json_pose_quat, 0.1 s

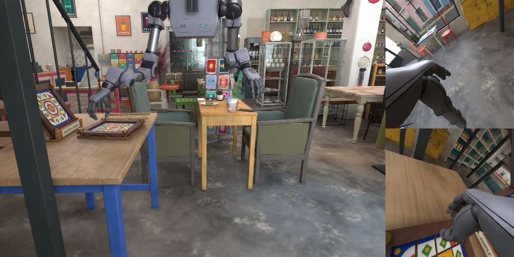R 501 -403 897, -1 0 -100, 78 -62 -1, 39, tips 15 20 124, 23 74 126, 5 74 125, -11 40 66, -27 38 59. L 279 320 983, 0 -1 -100, -86 -50 0, 96, tips 15 12 123, 26 -105 124, 5 -106 125, -16 -106 122, -40 -102 103. Base. Camera 1601 232 1162, -95 -15 -27, -16 99 -1
{"right": {"position": [0.501, -0.403, 0.897], "rotation": [0.001, -0.900, -0.435, 0.006], "gripper": 0.039, "thumb": [0.015, 0.020, 0.124], "index": [0.023, 0.074, 0.126], "middle": [0.005, 0.074, 0.125], "ring": [-0.011, 0.040, 0.066], "little": [-0.027, 0.038, 0.059]}, "left": {"position": [0.279, 0.320, 0.983], "rotation": [0.002, 0.867, -0.499, 0.001], "gripper": 0.096, "thumb": [0.015, 0.012, 0.123], "index": [0.026, -0.105, 0.124], "middle": [0.005, -0.106, 0.125], "ring": [-0.016, -0.106, 0.122], "little": [-0.040, -0.102, 0.103]}, "base": [0.000, 0.000, 0.000]}

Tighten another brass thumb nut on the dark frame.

{"right": {"position": [0.503, -0.463, 0.882], "rotation": [0.003, -0.790, -0.613, 0.003], "gripper": 0.040, "thumb": [0.014, 0.020, 0.123], "index": [0.023, 0.074, 0.125]}, "left": {"position": [0.280, 0.320, 0.983], "rotation": [0.001, 0.867, -0.498, 0.001]}}
